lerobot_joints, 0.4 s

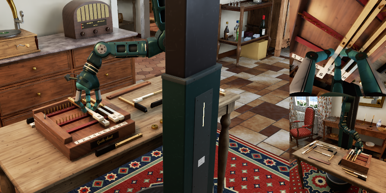R joints -50 -16 107 26 -56 136, 227 235 116, 6 4 -100, -8 -100 -5, 15, tips 0 -19 153, 13 8 152, -11 7 152. Torso joints 835. Base. Camera -769 934 680, 64 -66 -40, -73 -68 -3
{"j1.pos": -50.2, "j2.pos": -16.3, "j3.pos": 107.5, "j4.pos": 25.5, "j5.pos": -55.7, "j6.pos": 136.2, "grip.pos": 10, "thumb_x.pos": 0.0, "thumb_y.pos": -18.9, "thumb_z.pos": 153.0, "index_x.pos": 13.2, "index_y.pos": 7.6, "index_z.pos": 152.1, "middle_x.pos": -11.5, "middle_y.pos": 6.6, "middle_z.pos": 152.0, "t1.pos": 835.3, "forward.pos": 0.0, "left.pos": 0.0, "turn_left.pos": 0.0}

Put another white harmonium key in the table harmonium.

{"j1.pos": -49.8, "j2.pos": -16.2, "j3.pos": 106.5, "j4.pos": 26.5, "j5.pos": -55.2, "j6.pos": 135.4, "grip.pos": 7, "thumb_x.pos": 0.0, "thumb_y.pos": -15.9, "thumb_z.pos": 151.9, "index_x.pos": 11.5, "index_y.pos": 6.4, "index_z.pos": 151.0, "middle_x.pos": -9.9, "middle_y.pos": 5.9, "middle_z.pos": 151.2, "t1.pos": 835.3, "forward.pos": 0.0, "left.pos": 0.0, "turn_left.pos": 0.0}
